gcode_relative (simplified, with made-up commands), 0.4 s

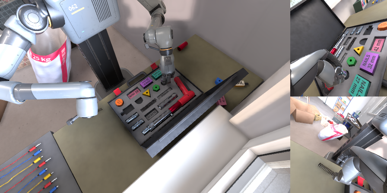R 357 -255 57, 0 0 -100, -99 15 0, 29, tips 17 24 124, 26 69 125, 6 69 124, -13 40 67. L 467 135 62, 0 0 -100, -87 49 0, 22, tips 16 -27 123, 25 -66 125, 6 -64 124, -14 -43 57. Base. Camera 793 -200 758, -39 24 -89, 63 77 -7

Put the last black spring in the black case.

T1 G91 G1 X-0.7 Y0.0 Z-0.3 A0.0 B0.0 C0.0 S29.1
T2 G91 G1 X-0.1 Y0.0 Z-2.8 A0.0 B0.0 C0.0 S6.8
